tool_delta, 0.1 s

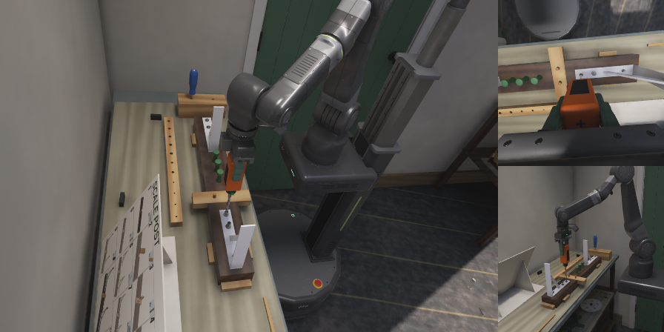R 69 615 617, 1 100 0, 21 0 -98, 42. Base. Camera 871, 12 69 71, 99 -17 0

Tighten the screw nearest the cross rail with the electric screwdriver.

R501499508500500500490 B500500500
